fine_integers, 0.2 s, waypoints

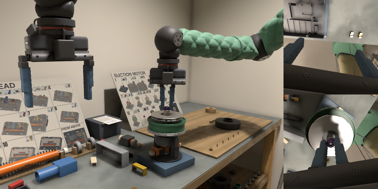R 530 35 1022, 0 0 -100, -70 -72 0, 16. L 457 407 1106, 0 0 -100, 0 -100 0, 110. Base. Camera -29 580 1204, 77 -61 -18, -62 -79 1
52975,3465,102246,29070,-11850,5,1643,45674,40723,110583,31415,3,-35,11000,0,0,0

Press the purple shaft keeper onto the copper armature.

53009,3458,102573,29070,-11872,7,10,45718,40724,110615,31429,0,-28,11000,1,-4,0
